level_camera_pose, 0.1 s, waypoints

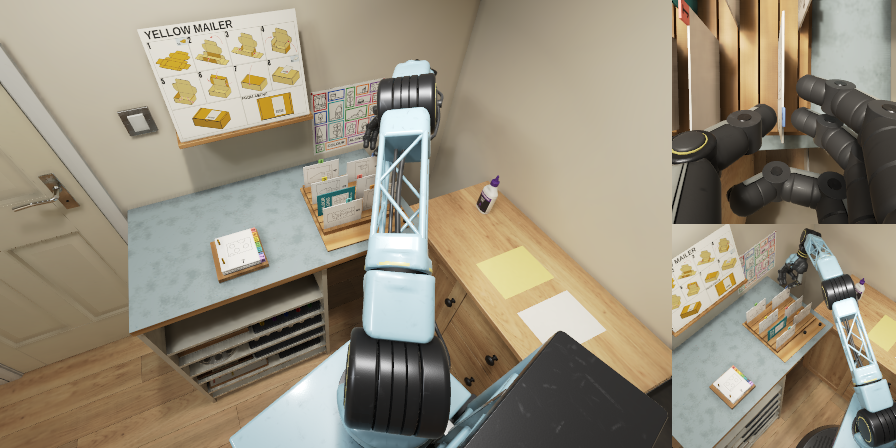R 148 738 1013, -42 90 -9, -32 -5 95, 12, tips 0 -19 176, 30 19 178, 0 17 178, -30 -25 119. Camera 906, 0 76 65, 100 0 0
R537684503458590491468495595012t500500500i500500500m500500500r500500500

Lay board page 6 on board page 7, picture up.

R537691503458590491468495595011t500501499m500500499
